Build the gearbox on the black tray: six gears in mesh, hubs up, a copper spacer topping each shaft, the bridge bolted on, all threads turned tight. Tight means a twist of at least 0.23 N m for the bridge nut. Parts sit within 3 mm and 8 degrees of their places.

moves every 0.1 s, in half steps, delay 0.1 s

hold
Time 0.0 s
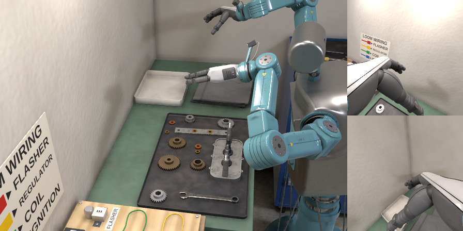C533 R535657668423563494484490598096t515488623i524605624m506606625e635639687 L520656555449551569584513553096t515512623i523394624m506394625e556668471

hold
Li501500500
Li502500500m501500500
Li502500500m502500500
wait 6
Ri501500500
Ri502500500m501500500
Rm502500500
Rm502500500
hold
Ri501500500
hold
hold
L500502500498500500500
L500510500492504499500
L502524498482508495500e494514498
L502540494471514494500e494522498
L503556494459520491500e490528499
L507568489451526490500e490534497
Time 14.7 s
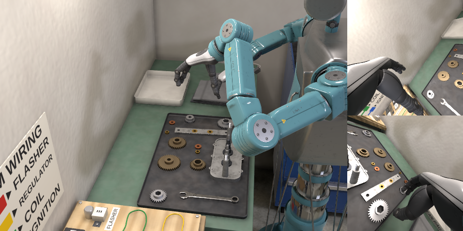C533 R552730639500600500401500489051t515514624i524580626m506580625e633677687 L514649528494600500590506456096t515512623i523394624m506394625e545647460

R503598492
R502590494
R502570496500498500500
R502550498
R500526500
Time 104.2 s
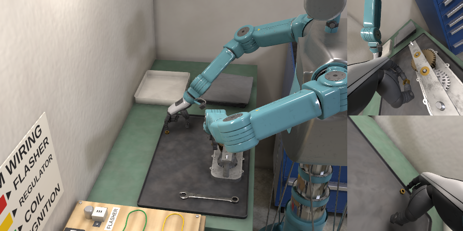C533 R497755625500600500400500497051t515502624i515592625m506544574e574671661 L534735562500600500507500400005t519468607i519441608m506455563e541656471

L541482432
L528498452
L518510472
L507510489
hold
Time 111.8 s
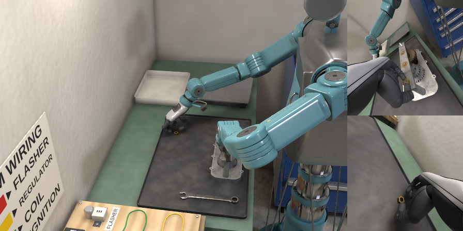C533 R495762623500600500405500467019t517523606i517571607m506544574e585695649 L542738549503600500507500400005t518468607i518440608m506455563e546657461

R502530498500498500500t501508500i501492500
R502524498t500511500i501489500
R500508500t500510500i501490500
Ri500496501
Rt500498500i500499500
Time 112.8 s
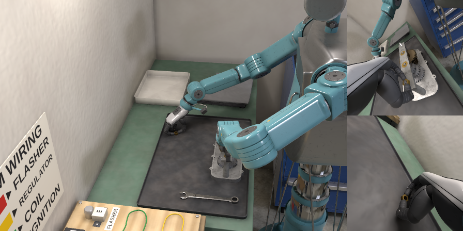C533 R495765623500600500406500466006t518531605i518559606m506544571e584695647 L542738549503600500507500400006t517468607i518441608m506455563e546657461

R504478500m500500497
R512454495500498500500m500500497
R525438492500496500500m500500497
R545432482500496500500
R560434475500496500500t499505497m500500497
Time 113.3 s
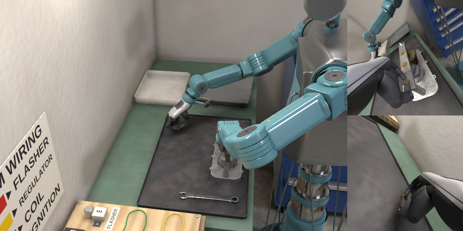C533 R500754621499600500406500465005t519532606i518560608m506544566e590695655 L542738549503600500507500400006t517468607i518441608m506455563e546657461

R572440470500494500500
R580448469
R584454467498496498500i502491496m500501499e545498536
R585458465498494498500
R585462463500494498500
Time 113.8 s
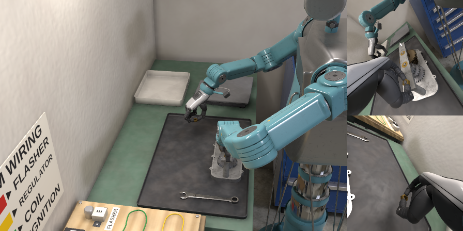C533 R521740613499600500408499461005t518532606i519560608m506544563e602696665 L542738549503600500507500400006t517468607i518441608m506455563e546657461

R587468463500494498500
R589470463
R589474465500496498500
R583480465500494498500
R574488470500494498500
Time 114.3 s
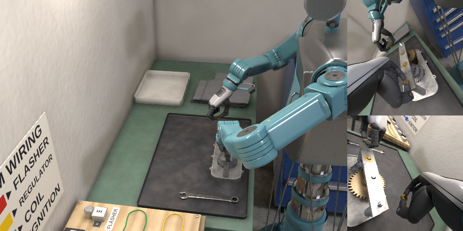C533 R544733604499600500410499457005t518532606i519560608m506545563e613697669 L542738549503600500507500400006t517468607i518441608m506455563e546657461

R552500478500496500500
R529510488
R512510495500498498500
R504504498
hold
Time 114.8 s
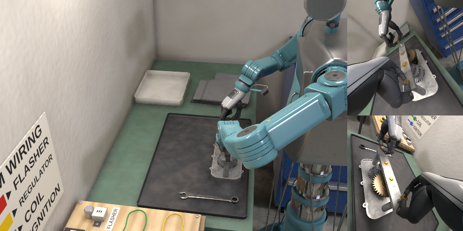C533 R551733601500600500411500455005t518532606i519560608m506545563e617698669 L542738549503600500507500400006t517468607i518441608m506455563e546657461

hold
hold
R498504500
R500508502500500502500
R500512502
R502512500
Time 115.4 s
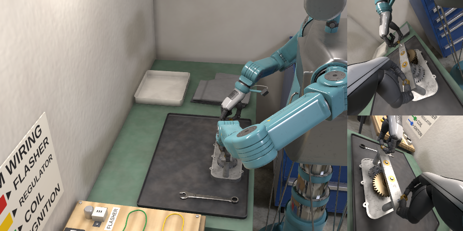C533 R551735601499600500411499455005t518532606i519560608m506545563e618698669 L542738549503600500507500400006t517468607i518441608m506455563e546657461

R500512500
R500512500
R500512500
R500510500
R500506500
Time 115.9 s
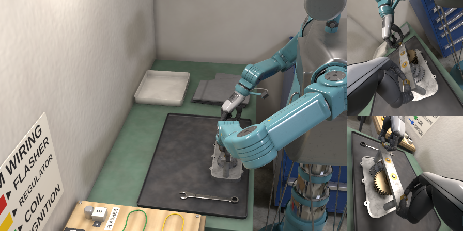C533 R551738601499600500411499455005t518532606i519560608m506545563e619699669 L542738549503600500507500400006t517468607i518441608m506455563e546657461

R500500500 L500500500
hold
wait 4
R500498500500516500500 L500500500500516500500
R500498500500530500500 L502500500500532500500
R500498502500534500500 L500500500500546500500e480478528
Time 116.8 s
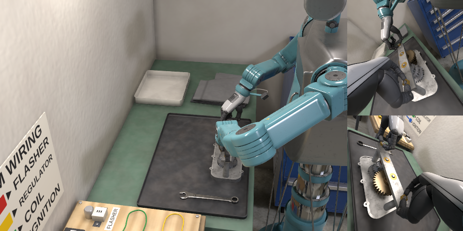C533 R551738601499600500407499464005t518532606i519560608m506545563e620701666 L542738549503600500496500400006t517468607i518441608m506455563e544654464

R500498502500530500500 L500500502500556500500e490510521
R500498500500528500500 L500498502500562500500e497536518
R500500500500532500500 L500498502500570500500
R500500500500540500500 L502500502500588500500
R500500502502546500500 L502500502500604500500
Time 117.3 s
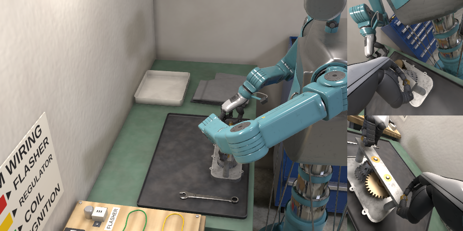C533 R552738601499600500400499493005t518532606i519560608m506545563e622707658 L542738550502600498441499420006t517469607i518441608m506455563e541660471

R500500502502548500500 L504500502502612500500
R500500500500550500500 L504500502502614500500e474504596
R500500500500550500500 L504500502500614500500
R500498500500542500500t500504497i501491494 L502498502498598502500
R500498500500524500500 L502498502500556502500
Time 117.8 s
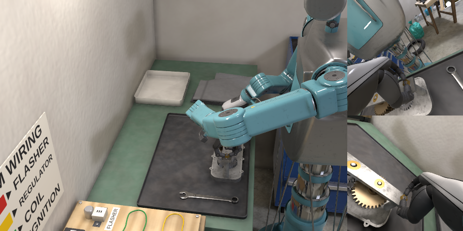C533 R552738601499600501406499535005t518532607i519560608m506545563e622713643 L543738549500600497400500503006t517469608i518441608m506455563e536662494

hold
hold
R500500500500498500500t500503498i501492495 L500500500502498500500t500495498i502508495
R500500500498494498500t500501499i501497498 L500500498504494500500t500498499i501504498
R500500498498486498500t500499500i500501500 L500500498504486502500t500501500i500499500e499494484
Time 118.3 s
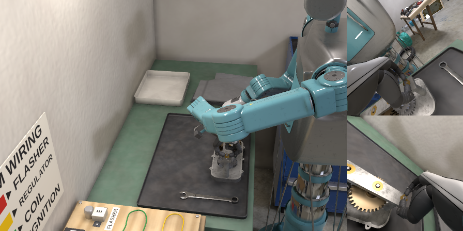C533 R552738601500600500407500537005t518532607i518560608m506545563e622714643 L543738549501600499401501510006t518469608i519441608m506455563e536662494

R500500498500474500500 L500500500500474502500
R500500500500440500500t500498500i500502500e496470575 L498500500500440500500t500502500i500498500
R500500500500404500500t500497501i500502500 L498500500500404500500t500503501i500498500
R500500498500384500500t500496501i500503500 L498500498500384500500t500504500i499496500e526496400
R500498498498382498500t499497500 L498500498500382500500t500503499
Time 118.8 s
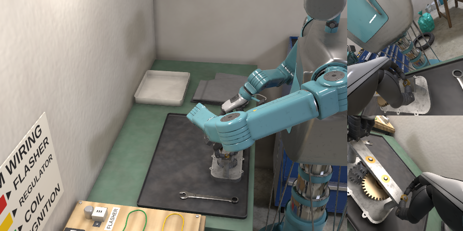C533 R552738601500600501403500476011t518528608i518563608m506545563e620704662 L543738549500600499413500451012t517473609i518438608m506455563e539661479

R500498500498392498500t499500499i499503500m500499502 L498500498500392502500m500500501
R500498500498404500500t500502499m500499506 L498500498500402502500t500498499i500498500m500501505e525480434
R500500500498412500500t500502499i500500499 L498500498500410502500t500497499m500500506
R498500500498418498500m500500506 L500500500502418500500t500497499m500500506e521492460
R498498500498422498500m500500505 L502498502502424498500m500500506e537532457
